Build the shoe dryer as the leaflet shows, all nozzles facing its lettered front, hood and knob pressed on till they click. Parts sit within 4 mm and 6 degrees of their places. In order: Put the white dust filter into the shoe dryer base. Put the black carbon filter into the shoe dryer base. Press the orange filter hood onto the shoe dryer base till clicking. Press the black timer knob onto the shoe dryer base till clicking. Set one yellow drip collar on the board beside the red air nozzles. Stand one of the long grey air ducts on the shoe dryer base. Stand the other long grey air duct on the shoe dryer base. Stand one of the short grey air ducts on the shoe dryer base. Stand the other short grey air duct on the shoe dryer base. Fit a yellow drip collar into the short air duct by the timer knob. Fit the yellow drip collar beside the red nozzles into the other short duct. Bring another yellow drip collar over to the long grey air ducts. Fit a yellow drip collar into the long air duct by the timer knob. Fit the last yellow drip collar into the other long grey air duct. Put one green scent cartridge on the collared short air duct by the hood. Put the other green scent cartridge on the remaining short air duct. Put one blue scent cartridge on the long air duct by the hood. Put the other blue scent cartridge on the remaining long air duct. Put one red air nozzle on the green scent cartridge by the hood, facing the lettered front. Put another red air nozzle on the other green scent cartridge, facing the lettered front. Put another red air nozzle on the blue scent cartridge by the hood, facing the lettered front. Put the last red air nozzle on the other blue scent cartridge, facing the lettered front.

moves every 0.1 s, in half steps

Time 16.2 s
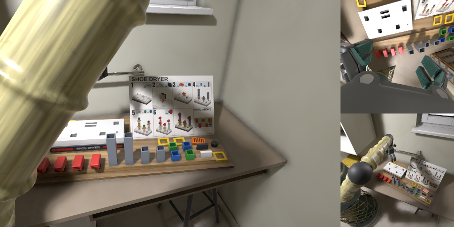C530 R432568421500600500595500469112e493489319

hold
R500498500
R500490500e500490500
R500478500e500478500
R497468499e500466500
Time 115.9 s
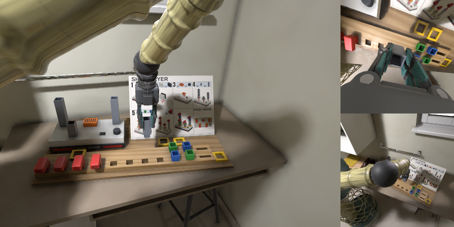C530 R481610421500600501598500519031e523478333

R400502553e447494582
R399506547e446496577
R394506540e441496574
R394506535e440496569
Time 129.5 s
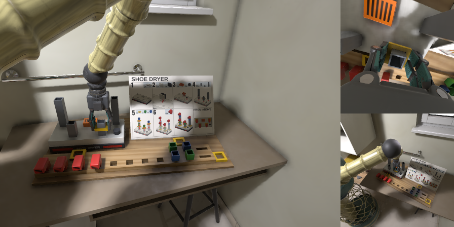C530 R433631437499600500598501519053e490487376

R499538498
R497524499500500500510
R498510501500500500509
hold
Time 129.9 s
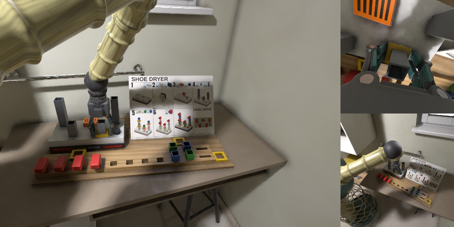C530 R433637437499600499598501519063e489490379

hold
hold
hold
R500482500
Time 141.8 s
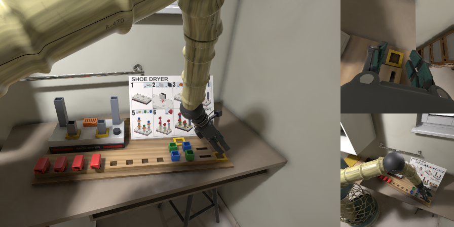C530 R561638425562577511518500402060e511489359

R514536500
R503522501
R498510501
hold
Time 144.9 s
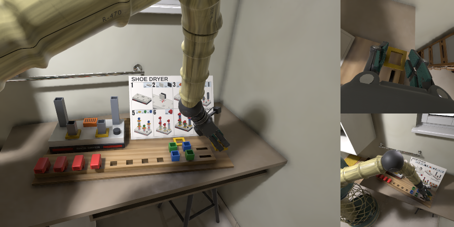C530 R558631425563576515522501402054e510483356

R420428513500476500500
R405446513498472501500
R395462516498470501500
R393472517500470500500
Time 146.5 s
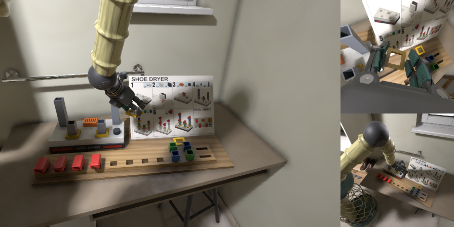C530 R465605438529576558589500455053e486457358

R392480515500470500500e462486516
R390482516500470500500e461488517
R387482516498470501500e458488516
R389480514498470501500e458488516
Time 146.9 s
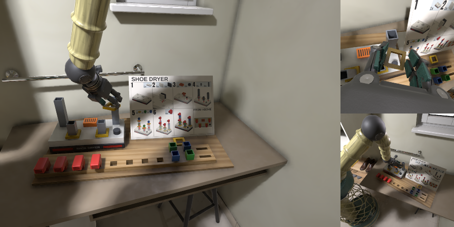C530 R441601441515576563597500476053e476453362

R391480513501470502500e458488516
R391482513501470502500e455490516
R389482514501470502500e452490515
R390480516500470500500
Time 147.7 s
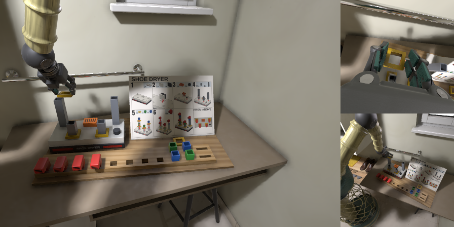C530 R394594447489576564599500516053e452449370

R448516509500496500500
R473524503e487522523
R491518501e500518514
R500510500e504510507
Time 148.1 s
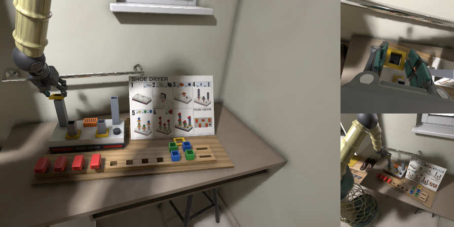C530 R386597448488576564598500518053e447453374

Re504504502
hold
R500500500
hold
R500498500
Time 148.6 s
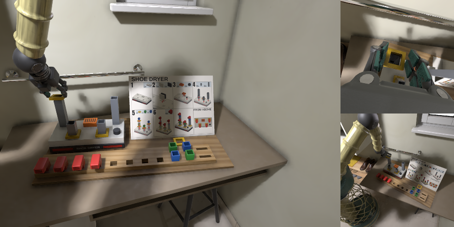C530 R386598448488576564598500518053e448453375

R500486500503498501500
R499474498507498503500e517492489
R501470497511500502500e525494488
R501474494514500503500e536506493
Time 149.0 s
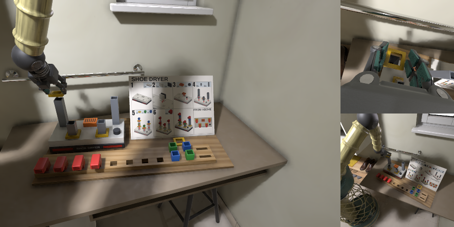C530 R387594448487573567598500519053e451452373

R500496493514500503500e542526508
R501514494514500503500
R501526497511500502500
R499524498508500502500
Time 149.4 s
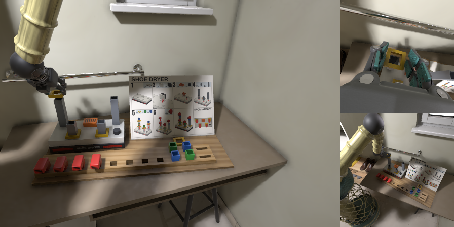C530 R387594447486566573598501519053e459459376

R499514498
R499506498
R500502500
hold
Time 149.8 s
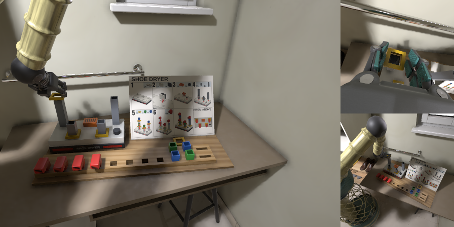C530 R387597446485564575598501519053e461462378

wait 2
R500500500
R498504501
R498506501
R498508501
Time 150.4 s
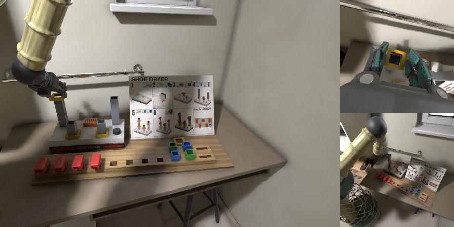C530 R387598447486564575598501519053e461463378

R500510500e497508507
R500512500e496508508
R499512498e497510507
R499512498e500512507
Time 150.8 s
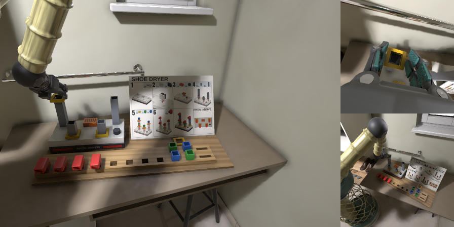C530 R387600447486564575598500519053e460465380

R500512500e500512507
R500512500e499510506
R500512500
hold
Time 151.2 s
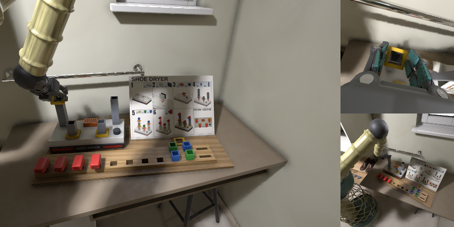C530 R387602447485564575598501519053e460467381

hold
hold
R499518498
R499534498
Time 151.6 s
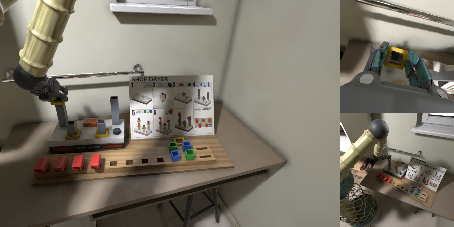C530 R387603447485564575598500519053e461468381

R500548500e501544526
R502560499e498550530
R501582502e496564537
R501584504e510574532
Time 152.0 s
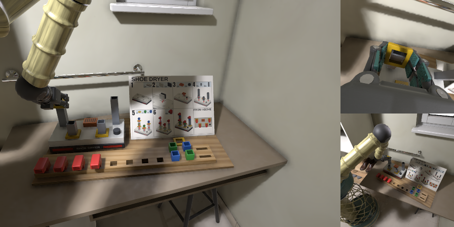C530 R387610446486563576598500518054e461477387

R499572506e548598525
R498568501e584628518
R500566500e599644508
R498560501e606654493
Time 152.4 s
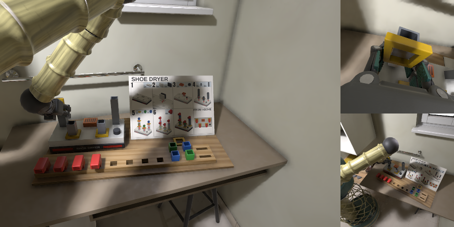C530 R386625447486564575598500518052e475500390

R497550499501500502504e603662481
R497540499501500502500e597666468
R503522501501500502515e576636463
R504510499e545572477
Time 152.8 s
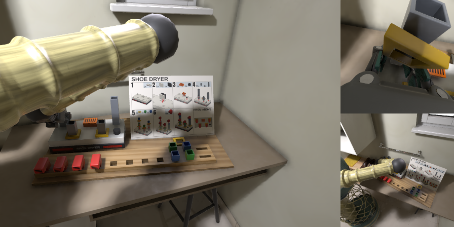C530 R386633447486565575598501518050e494531385

Re513524491
hold
hold
hold
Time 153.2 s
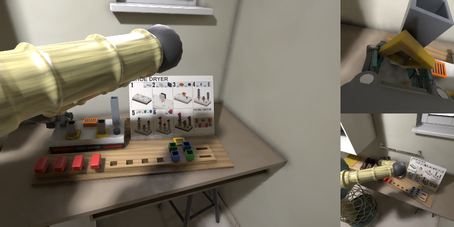C530 R386633447486564575598501518062e496534383

R502500499
hold
hold
hold
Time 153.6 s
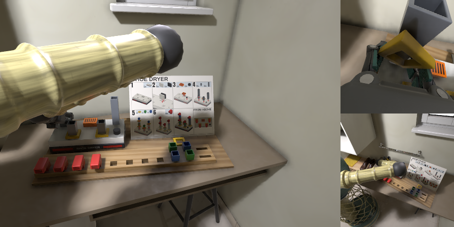C530 R387633447486564575598501518062e496534383

R500484500
R500464500
R500438500
R500418500
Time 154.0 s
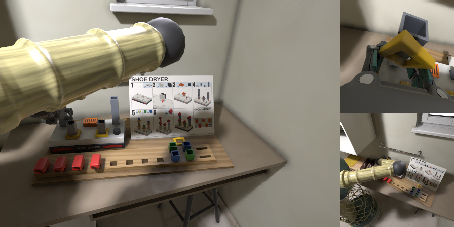C530 R387628447486564575598501518062e497528382

R498400501
R497394499
R499392498
R504394499499500498504
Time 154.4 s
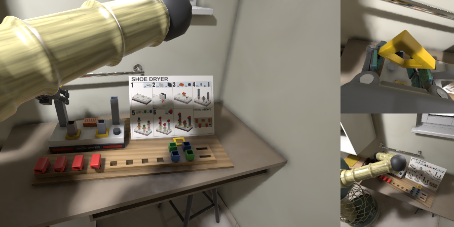C530 R387603447486564575598501518062e499511378

R520400494
R542414486
R569442477497500499500
R589474471
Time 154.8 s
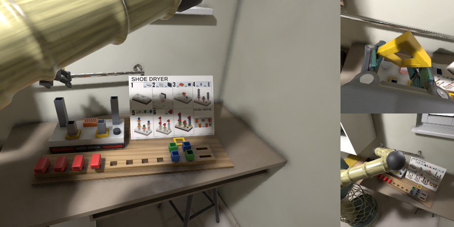C530 R396585443486565575598500518066e507495366

R597504468497500499500
R600524469496500501500
R597534468496500501500
R596536467496500498500
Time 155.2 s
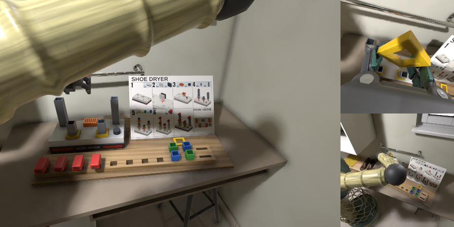C530 R418588437486567573598501518066e524498348

R594536468496500498500
R595536470
R595536470497500499500
R595538470494500499500
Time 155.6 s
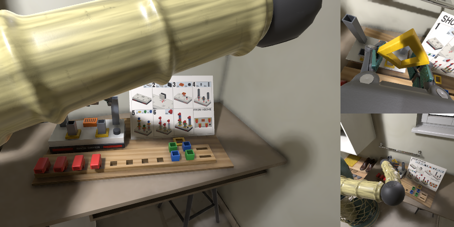C530 R439596430486568572598501519066e536504328

R596538474
R596538481496500498500e530512422
R600542491496500498500e520508436
R597544497
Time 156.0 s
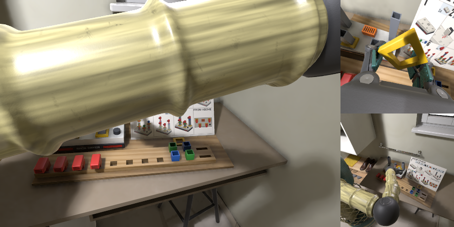C530 R460605425486571570598500519066e543507311

R597546507494502499500
R595546513
R592546522496500498500
R589548529496500498500
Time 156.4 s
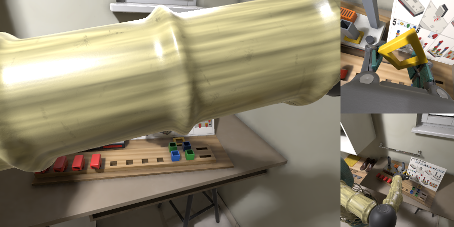C530 R479614427487572568598500519066e545509305

R588548537
R586548541496502498500e486486543
R587546543496500498500
R584546542496500498500
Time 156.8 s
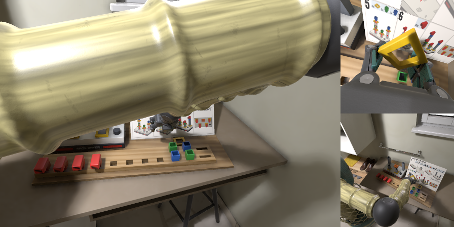C530 R499625436487574566598500519066e542506313

R580548540
R576548538497502499500
R561550529
R539548522
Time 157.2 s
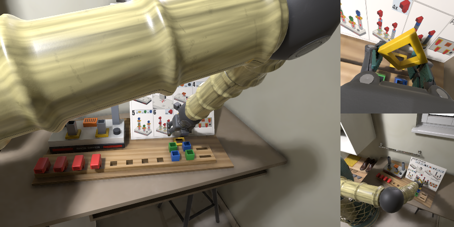C530 R517637445487576564598501519066e538506326

R518538509
R506526501
R499512498
hold
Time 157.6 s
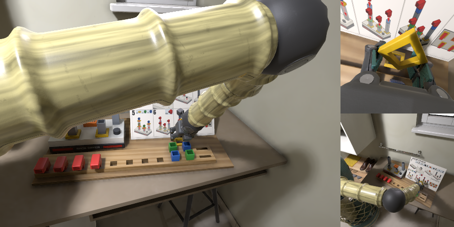C530 R520644446488576564598501518066e538512328

hold
hold
R500500500
hold
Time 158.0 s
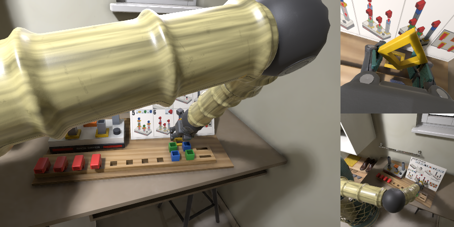C530 R520644447488576564598501518066e539513328

R500504500
R500514500501498497500
R500522500
R500522500
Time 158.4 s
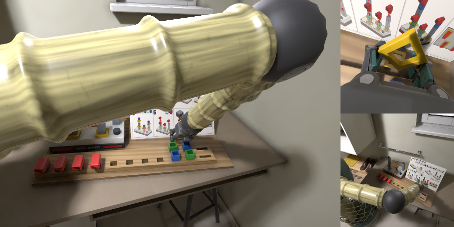C530 R520647447488576564598499519066e539516328

R500512500
R499504498
hold
hold
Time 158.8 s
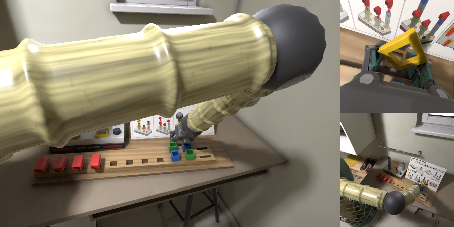C530 R521649447488576564598499519066e540518327

R498498501500500500490
R498500501500500500490
R498498501500500500490
R499498498500500500492
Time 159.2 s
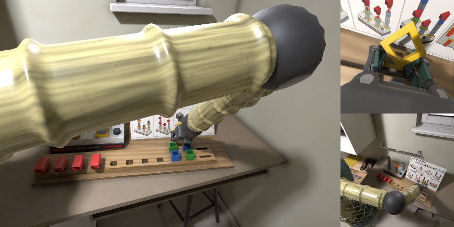C530 R520649447488576564598499519057e540518327

hold
hold
R498500501
R498500501500500500493
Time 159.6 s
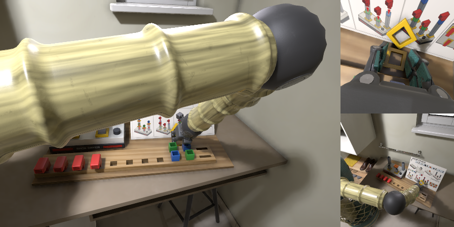C530 R521648446488576564598499519053e540518327

R498500501500500500504
hold
hold
hold
hold
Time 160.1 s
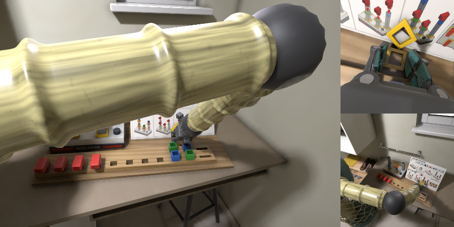C530 R520648447488576564598499519053e540518327

R498484501
R496466501
R490442499
R479422502
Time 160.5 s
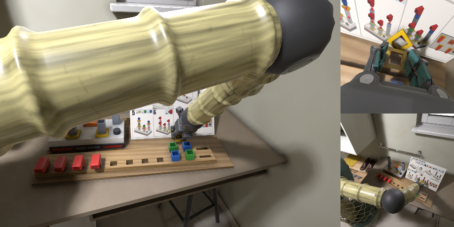C530 R520642447488575565598499519053e539511326

R463414506
R446414510e470416513
R431422513
R421430515
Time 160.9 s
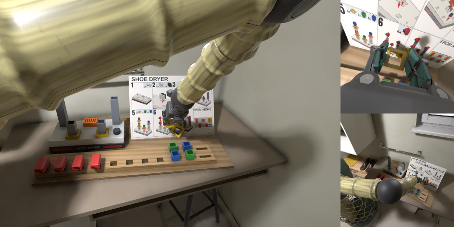C530 R507622449488576564598499519053e534495328

R411442514
R408450514e486480512
R406456515e485484517
R405458516e485486520
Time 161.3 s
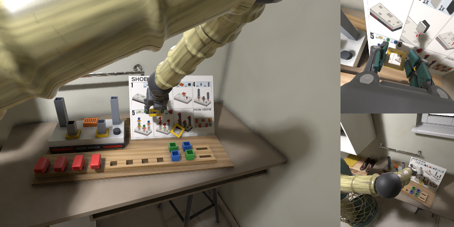C530 R487611452488576564598499519053e530489330

R403458517e481486525
R405458516e477484530
R405456516501502502500e474480532
R405456516e470478535
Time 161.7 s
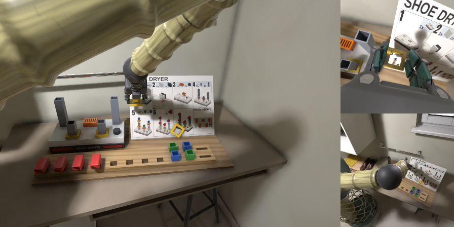C530 R466602455489576564598500518053e525486337

R406460515e467478537
R410462513e465478538
R421474512e469484536
R435488510e475498534
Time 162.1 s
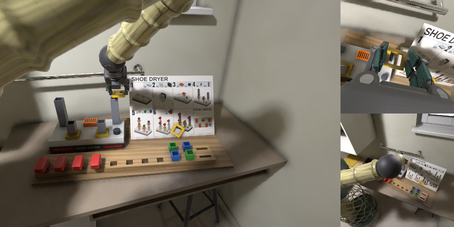C530 R449595458489576564598500518053e518481345

R457508507e487514528
R481518503e500520517
R493518500e502520511
R498508501e502510503
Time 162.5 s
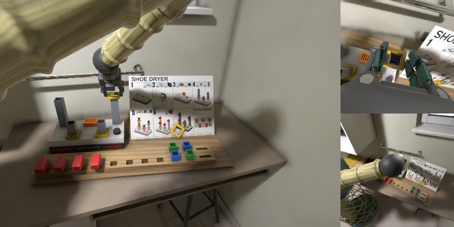C530 R443598459488575565598500518053e516484350

R500502500e500502500
Re500502500
hold
hold
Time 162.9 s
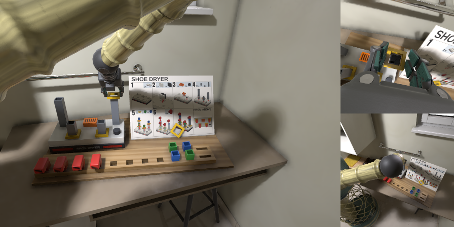C530 R443598459488575565598500518053e516485350

hold
R499500498503500501500
hold
R502506499503500501500
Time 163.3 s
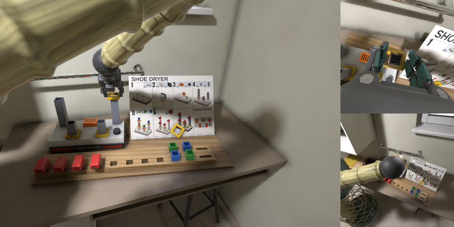C530 R443598459488575566598500518053e517486349

R500508500
R498510501
R498510501
R500498500500500500500
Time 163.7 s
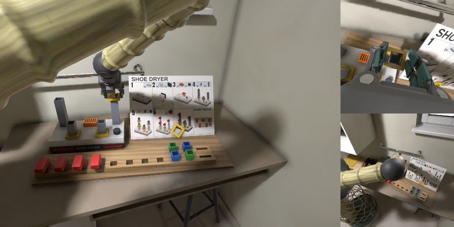C530 R443600459488574566598500518053e519489349

R500496500
hold
hold
hold
hold
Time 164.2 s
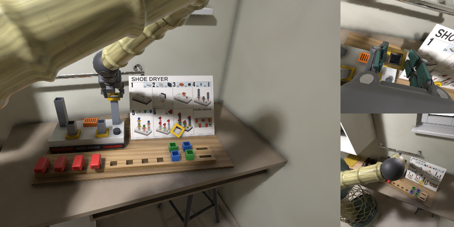C530 R443599459488574566598500518053e519488349

hold
R498496501
R498494501497500499500
hold
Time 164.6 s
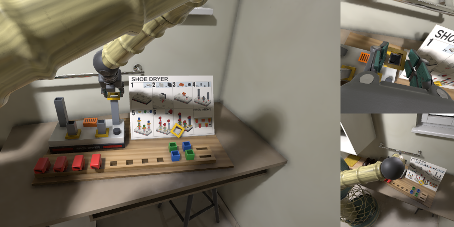C530 R443599459488574566598500518053e518487349

hold
R500502500
R500506500
R500508500
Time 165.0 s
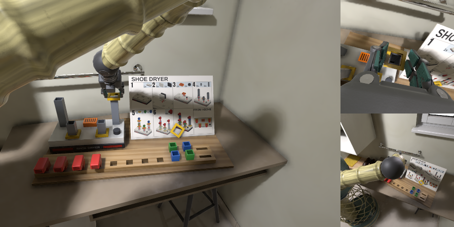C530 R443600459488575565598500518053e518487350

R500508500
R500510500
R499510498
R497510499
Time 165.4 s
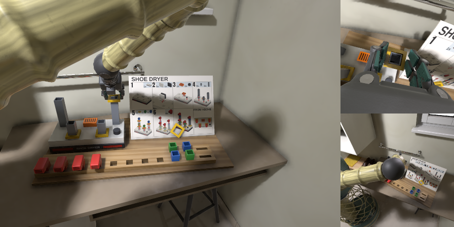C530 R443602459488575565598500518053e518489350

R498508501
R498504501
hold
R499500498
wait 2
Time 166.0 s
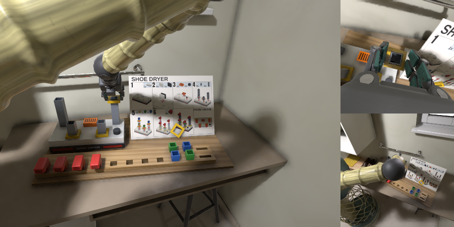C530 R443603459488575565598500518053e518490351

R500512500
R500528500
R500542500
R500550500
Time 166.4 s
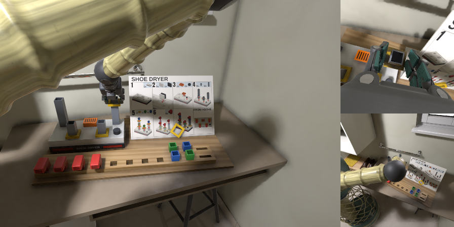C530 R443608459488575565598500518053e519495352

R499554498
R500554500
R498554501
R497554499e503544512
